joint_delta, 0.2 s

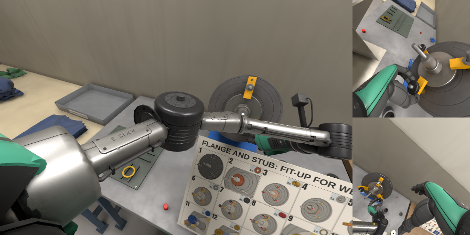R joints 126 35 -72 81 -95 105 -135, 473 -151 594, 0 0 -100, 100 0 0, 96, tips 15 -12 123, 21 106 124, 4 106 125, -13 107 122, -28 104 102. L joints 80 -11 -94 61 41 -104 -146, 557 -71 179, 86 2 -50, 32 -80 52, 37, tips 17 -21 125, 25 -71 125, 6 -73 126, -10 -41 58, -22 -40 53. Torso joints 365. Base. Head 26 39. Camera 89 37 566, 68 33 -65, 43 -90 -1

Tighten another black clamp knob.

R499499500500500500501500 L483571585565554566677511t499507500i500492500m500493500r500500502l501500502 B500500500
